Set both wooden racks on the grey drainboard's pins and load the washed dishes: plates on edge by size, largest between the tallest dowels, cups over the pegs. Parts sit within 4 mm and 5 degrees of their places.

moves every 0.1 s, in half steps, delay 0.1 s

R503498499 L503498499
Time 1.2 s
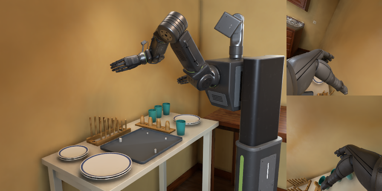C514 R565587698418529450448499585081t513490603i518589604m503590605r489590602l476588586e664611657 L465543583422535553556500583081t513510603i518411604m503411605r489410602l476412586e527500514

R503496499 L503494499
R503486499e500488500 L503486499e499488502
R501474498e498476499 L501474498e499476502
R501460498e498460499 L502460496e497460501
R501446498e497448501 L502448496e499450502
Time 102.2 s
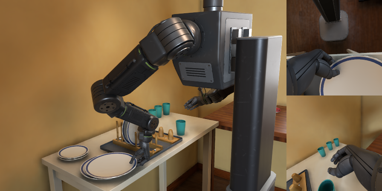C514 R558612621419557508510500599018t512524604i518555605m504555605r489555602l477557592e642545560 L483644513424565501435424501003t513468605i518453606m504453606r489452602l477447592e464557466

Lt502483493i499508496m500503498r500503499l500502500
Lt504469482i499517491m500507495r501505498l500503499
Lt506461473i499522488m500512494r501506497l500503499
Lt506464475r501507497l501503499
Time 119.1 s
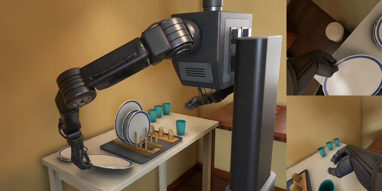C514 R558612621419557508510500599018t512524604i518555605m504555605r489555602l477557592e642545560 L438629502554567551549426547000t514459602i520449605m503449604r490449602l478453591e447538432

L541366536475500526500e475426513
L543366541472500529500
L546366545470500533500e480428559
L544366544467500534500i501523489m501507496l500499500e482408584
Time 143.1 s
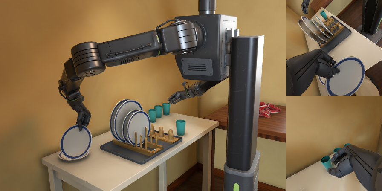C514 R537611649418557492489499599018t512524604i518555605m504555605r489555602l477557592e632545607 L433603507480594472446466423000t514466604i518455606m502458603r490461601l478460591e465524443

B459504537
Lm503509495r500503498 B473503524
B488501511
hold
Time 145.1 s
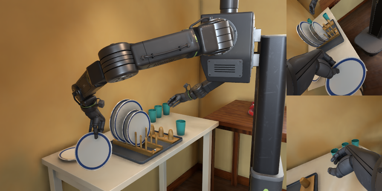C514 R536612638420558484480500598018t512524604i518555605m504555605r489555602l477557592e634545604 L452602496491597478466476409000t514466604i517455606m504457604r490460602l478460591e481525426

L598464629544438494500e498498504
L601464633545436496500e497506512
L606464635547436499500e501534518
L610464637549438502500e515584526
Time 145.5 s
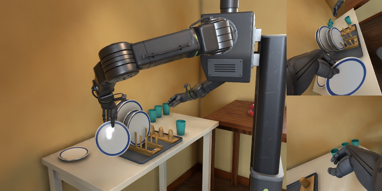C514 R536612638420557484480500598018t512524604i518555605m504555605r489555602l477557592e634545604 L467597517498600498499498400000t513466604i518455606m505457604r490460602l478460591e480525428

L612462637550438507500
L610460637549438513500
L603460633549436518500
L594462623545440518500
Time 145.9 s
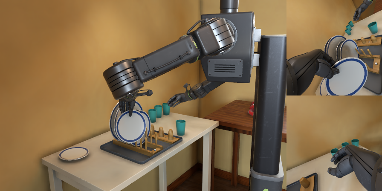C514 R536612638420558484480500598018t512524604i518555605m504555605r489555602l477557592e634545604 L484592540491598520530522407000t513466604i518455606m505457605r490460602l478460591e486547437

L583468609540446518500e578626616
L566480582531458514500e568590598
L547496556521470512500
L529514528
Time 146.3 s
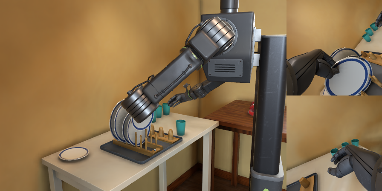C514 R536612638420557484480500598018t512524604i518555605m504555605r489555602l477557592e634545604 L496587557475591535551542425000t513466604i518455606m505457605r490459602l478460591e497564453

L515526511
L506524501
L501512498502498501500
hold
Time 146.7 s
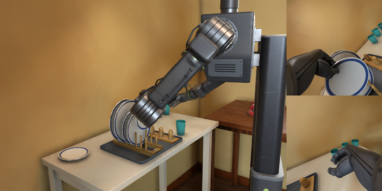C514 R536612638420557484480500598018t512524604i518555605m504555605r489555602l477557592e634545604 L499591560472589536554546429000t513466604i518455606m505457605r490459602l478460591e500567454

hold
L503498497
hold
L501498498
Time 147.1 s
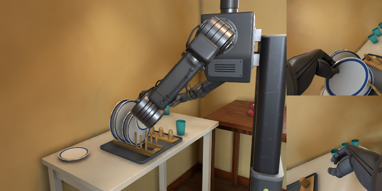C514 R536612638420557484480500598018t512524604i518555605m504555605r489555602l477557592e634545604 L499591560471589536554546430000t513466604i518455606m505457605r490459602l478460591e500567455

L495500502
L489500506
L488502508500498500500
L489508506
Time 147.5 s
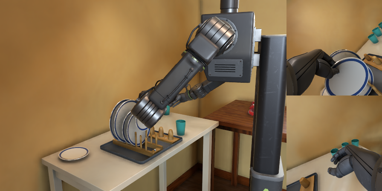C514 R536612638420557484480500598018t512524604i518555605m504555605r489555602l477557592e634545604 L498591561472589536554546430000t513466604i518455606m505457605r490459602l478460591e500567455

L491518505
L495530502
L497542501e508508501
L498552499499500497500e510510502
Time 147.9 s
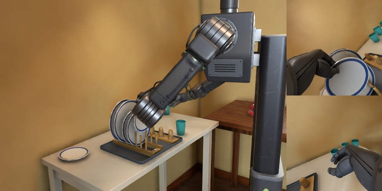C514 R536612638420557484480500598018t512524604i518555605m504555605r489555602l477557592e634545604 L496595562471589536555546430000t513466604i518455606m505457605r490459602l478460591e501568456

L498560499498500495500e511510505
L498564499496500494500e515512507
L498564499e516512507
L499560497497500497500
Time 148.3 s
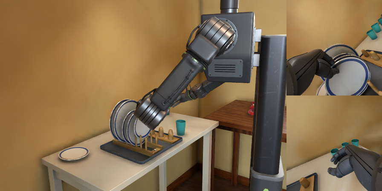C514 R536612638420557484480500598018t512524604i518555605m504555605r489555602l477557592e634545604 L496605563474590535556544430000t513466604i518455606m505457605r490459602l478460591e504570456

L501552498
L502538496
hold
L502508496
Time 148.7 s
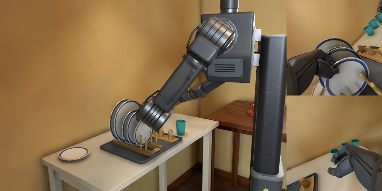C514 R536612638420557484480500598018t512524604i518555605m504555605r489555602l477557592e634545604 L495613563475591534557542429000t513466604i518455606m505457605r490459602l478460591e506571457

Lt501463476m499508496r501504498
hold
L501500498
Lt501471484i498521489m500506497r500503499
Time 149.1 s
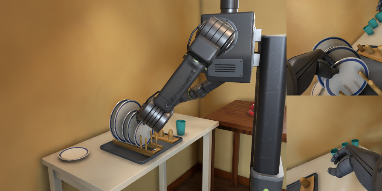C514 R536612638420557484480500598018t512524604i518555605m504555605r489555602l477557592e634545604 L495614562475591534556542429000t513466604i518455606m503457605r490459602l478460591e506571457

Lt499489496i499507497m501502499r500501500
Lt500501500i500499500m501499500r500499500l500499500
Lt500501500i500499500l500498500
Lt500501500i500498500m500498500r500498500l500497500
Lt500502500i500498500m500498500r500497500l500497500
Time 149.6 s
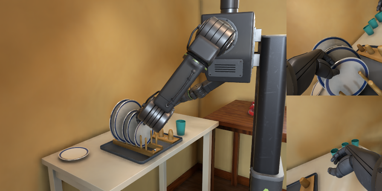C514 R536612638420557484480500598018t512524604i518555605m504555605r489555602l477557592e634545604 L495614563475591534556542429002t513468604i518453606m504455605r490458602l478459591e506571457

Lt500505500i500494500m500494500r500493500l499493500
Lt500507500i500493499m500492500r500491500l499491500
Li500495499r500492500l499491500
Lr500494500l499493501
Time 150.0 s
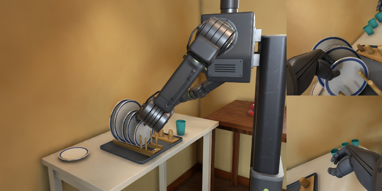C514 R536612638420557484480500598018t512524604i518555605m504555605r489555602l477557592e634545604 L495614563475591534556542429013t513473604i517447605m504449605r490451602l477451591e506572457

Ll500495501
hold
L501496498t499500500
L502488496
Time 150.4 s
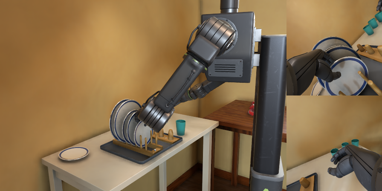C514 R536612638420557484480500598018t512524604i518555605m504555605r489555602l477557592e634545604 L495614563475591534557542429017t513475604i517446605m504446605r490446602l477445592e506572457

L502476496
L502458495
L504442495e480484500
L504426495e476480500
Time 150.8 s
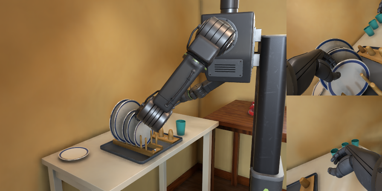C514 R536612638420557484480500598018t512524604i518555605m504555605r489555602l477557592e634545604 L496608562475591534556542429017t512475604i517446605m504446605r490446602l477445592e504570456

L504416495e472476503
L504402495e469474506
L503392497e467470510
L502390496e467468514
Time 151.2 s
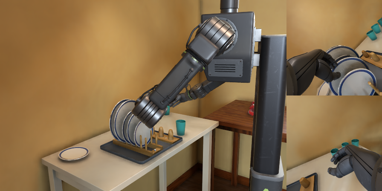C514 R536612638420557484480500598018t512524604i518555605m504555605r489555602l477557592e634545604 L496594562475591534557542429017t512475604i517446605m504446605r490446602l477445592e500566457

L502396496e470468517
L502426496
hold
hold
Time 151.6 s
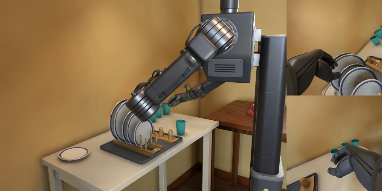C514 R536612638420557484480500598018t512524604i518555605m504555605r489555602l477557592e634545604 L496581562474591534556542429017t512475604i517446605m504446605r490446602l477445592e496562459

hold
hold
B501500499
B506496494
B517490484
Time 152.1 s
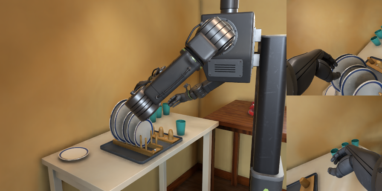C514 R536612638420557484480500598018t512524604i518555605m504555605r489555602l477557592e634545605 L496580562475591534556542429017t512475604i517446605m504446605r490446602l477445592e495562460

B530483472
B541476461
B548471454
B553468450
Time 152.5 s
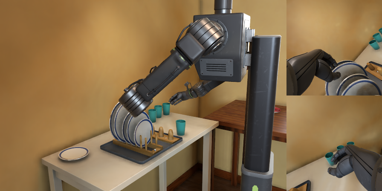C514 R540611653419557491489500599018t512524604i518555605m504555605r489555602l477557592e634545614 L494580581477590536550543425017t512475604i517446605m504446605r490446602l477445592e482562484

B553468449
B550469451
B544473456
B536478465
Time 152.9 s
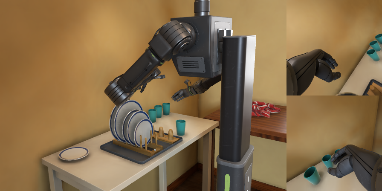C514 R549612681418558502503500600018t512524604i518555605m504555605r489555602l477557592e637544626 L493580616483591538539542418017t512475604i517446605m504446605r490446602l477445592e468562518

B525485476
B512493489
hold
hold
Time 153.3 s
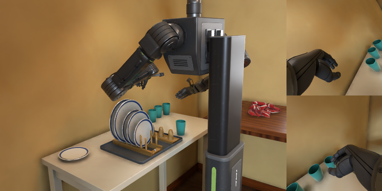C514 R554612691418557507509500600018t512524604i518555605m504555605r489555602l477557592e639544630 L495581630485591539534542416017t512475604i517446605m504446605r490446602l477445592e465562529

hold
hold
hold
hold
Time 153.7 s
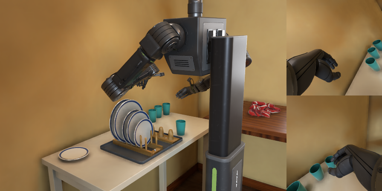C514 R554611689418557507509500600018t512524604i518555605m504555605r489555602l477557592e638545630 L495580628485591540534542416017t512475604i517446605m504446605r490446602l477445592e465562530

hold
L501496492
hold
hold
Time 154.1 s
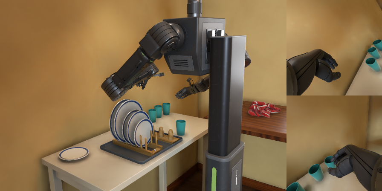C514 R554612690418557507509500600018t512524604i518555605m504555605r489555602l477557592e638545630 L495580628485591540534542416017t512475604i517446605m504446605r490446602l477445592e465562529

hold
L475518478490512498500t500501500m500499500r500499500l500498500
L450538456481524494500
L419560431469536491500
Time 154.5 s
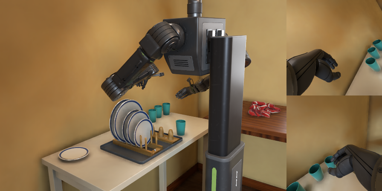C514 R554612690418557507509500600018t512524604i518555605m504555605r489555602l477557592e638545630 L493582627486592538532540414018t512476604i517446605m504446605r490446602l477444592e462561526

L404572420463542490500e423424413
L395580412458546492500e423408422
L391584410455550493500
L389586409453550497500
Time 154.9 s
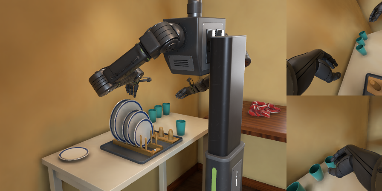C514 R554612690418557507509500600018t512524604i518555605m504555605r489555602l477557592e638545630 L479594614497598520511520403018t512476604i517446605m504445605r490445602l477443592e450548513

L388584408454550499500
L388584408455550502500
L388584406456550506500
L390586407457550509500
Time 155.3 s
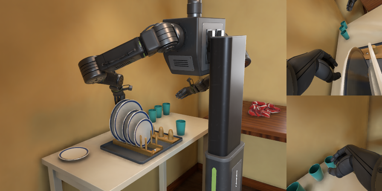C514 R554612690418557507509500600018t512524604i518555605m504555605r489555602l477557592e638545630 L461608599499600495484495401019t512476604i517446605m504445605r490445602l477443592e445536510

L395586407457552514500
L397588406458552516500
L397588406459552519500
L399588407460552521500
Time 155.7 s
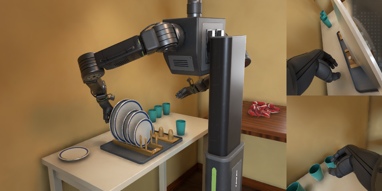C514 R554612690418557507509500600018t512524604i518555605m504555605r489555602l477557592e638545630 L443623584487595473459470414019t512476604i517446605m504445605r490445602l477443592e445538513

L405586409463550525500e516528542
L413580415467546525500
L423570426472540525500
L448546449481528518500
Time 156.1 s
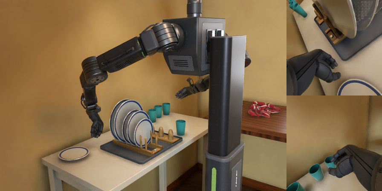C514 R554612690419558507509500600018t512524604i518555605m504555605r489555602l477557592e638545630 L427636570467586461444449435019t512476604i517446605m504445605r490445602l477443592e448542519

L473524473489516510500
L491508490496508505500
hold
hold
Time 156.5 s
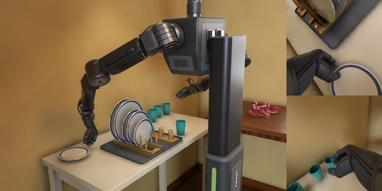C514 R554612690418557507509500600018t512524604i518555605m504555605r489555602l477557592e639545630 L421641565458581459441441444019t512476604i517446605m504445605r490445602l477443592e449544521

hold
L499518497
L497534497
L492544494
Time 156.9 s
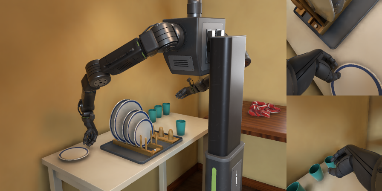C514 R554612690418557507509500600018t512524604i518555605m504555605r489555602l477557592e638545630 L421643565457581459442441444019t512476604i517446605m504445605r490445602l477443592e450546522

L491540491499500502500
L486526487
L485514485498502505500
L486506483491502509500
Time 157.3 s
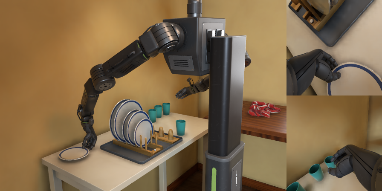C514 R554612690418557507509500600018t512524604i518555605m504555605r489555602l477557592e638545630 L419647564457580459442441444017t512476604i517446605m504448604r490445602l477443592e453550525

L488502484484500517500m499496502
L490498487475500526500
L493494490468500532500m499495502
L497492492464500537500m500494502
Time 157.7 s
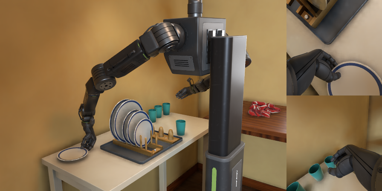C514 R554612690418557507509500600018t512524604i518555605m504555605r489555602l477557592e638545630 L418647563448571452449429451017t512476604i517446605m503448604r490445602l477443592e454549527

L498490495464500537500m500494502
L500490496474500528500m500494502
Lm500494502
hold
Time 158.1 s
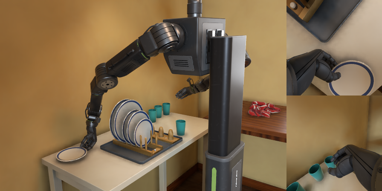C514 R554612690418557507509500600018t512524604i518555605m504555605r489555602l477557592e638545630 L417645562438554442461416463019t512476604i517445605m503444606r490445602l477443592e456550533

Lm500497501
Lm500498501
Lm500499500
Lt500495500i500499500m500506499r500505500l500506500
Lm500507499
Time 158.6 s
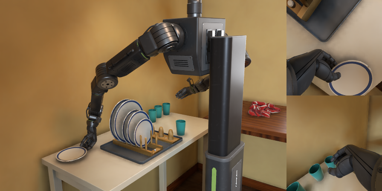C514 R554612690418557507509500600018t512524604i518555605m504555605r489555602l477557592e638545630 L417645562438553442462415464020t512476604i517445605m503443606r490445602l477443592e456550534

Lm500507499r500506500l500506500
Lt500496500m500506499r500499500l500506500
Lt500496500i500499500m500506499l500506500
Lt500496500m500501500l500506499
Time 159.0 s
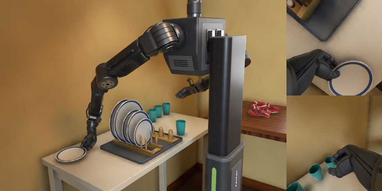C514 R554612690418557507509500600018t512524604i518555605m504555605r489555602l477557592e639545630 L417645562438553442462415464011t512471604i517444605m503451605r489449602l476451592e456550534

Lt500496500m500499500
Lt500496500i500499500
Lt500496500
Lt501497499i500502500m500503499r500502499l501495500
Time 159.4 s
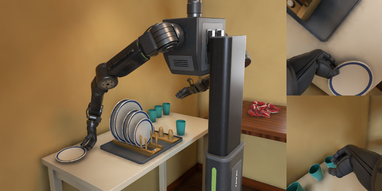C514 R554612690418557507509500600018t512524604i518555605m504555605r489555602l477557592e639545630 L417645562438552442462415464007t513466604i518443605m503450606r489447603l476456591e456550534

Lt502485493i500509498m501506498r500503499
Lt504472483i499516494m501510495r500505498
Lt506466476i499520492m501513494r501505498
Lt505470478i499517493m501515492
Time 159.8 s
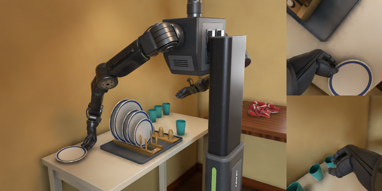C514 R554612690418557507509500600018t512524604i518555605m504555605r489555602l477557592e639545630 L417645562438552442462415464000t514460602i517448604m503450605r489450601l477451591e456550534

Lt505471479
L501494498503498499500t504472480i501519492m500515492r500502500
L498486495507498494500m499516492e484482491
L494470493513498486500
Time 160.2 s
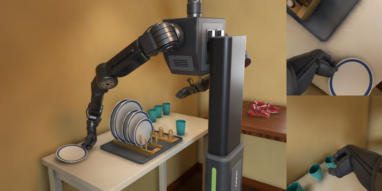C514 R554612690418557507509500600018t512524604i518555605m504555605r489555602l477557592e639545630 L417644562438553442462415464000t514458601i515448604m503451605r490453601l477451591e456549533

L488450488521500478500i502520491m503514493r500502500l500501500
L481426483527500473500
L475406473533500466500t503473481m504512494r500502500
L469390466536500463500
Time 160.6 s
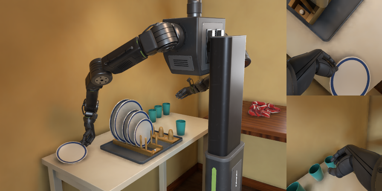C514 R554612690418557507509500600018t512524604i518555605m504555605r489555602l477557592e638545630 L415637561445566448452425455000t515458601i516447604m500454604r490455600l477452591e447540522

L466384463538500460500t500472481r500502500
L465380465539500461500
L468382468537500462500e485452415
L473388473533498464500e494458430
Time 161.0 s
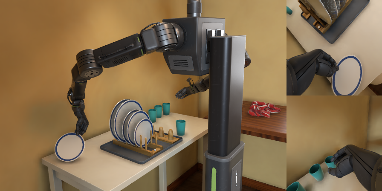C514 R554612690418557507509500600018t512524604i518555605m504555605r489555602l477557592e638545630 L410620556461585464439447442000t517459602i516447604m504454604r490457601l477452591e443530504

L480410480526500472500e496470455
L490442489516500483500t498472480e498484475
L496472494508500492500e500494489
Le498498499
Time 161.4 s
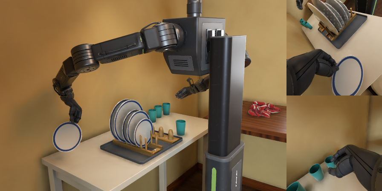C514 R554612690418557507509500600018t512524604i518555605m504555605r489555602l477557592e638545630 L408607553474594476432465435000t517459602i516447604m504454604r490457600l477452591e442526498

Lt497472481
hold
hold
Lt496472481
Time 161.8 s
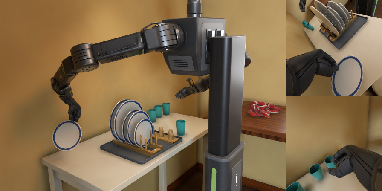C514 R554612690418557507509500600018t512524604i518555605m504555605r489555602l477557592e639545630 L408606553475594477432466435000t516459602i516448604m504454604r490457600l477452591e442526498

B494497505
B483490514
B470483526
B460476535
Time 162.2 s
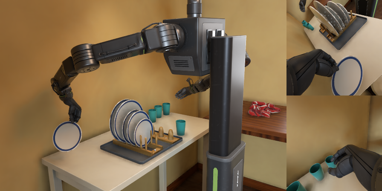C514 R553612689419558505506500600018t512524604i518555605m504555605r489555602l477557592e642544631 L410607549476594476434466433000t516459602i516448604m504454605r490457600l477452591e450526491

Lt495472481i500521490 B451471541
L509494500 B446468546
B444467548
Lt495471480i498518492 B445467548
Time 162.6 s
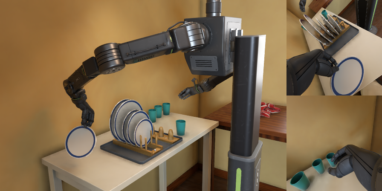C514 R560611683418557495494500600018t512524604i518555605m504555605r489555602l477557592e654545637 L435606527478594473442466426000t515460603i520449604m504453605r490457601l477452591e481526475

Li497516493r500502499 B449469544
B455473539
B465479531
B476486521
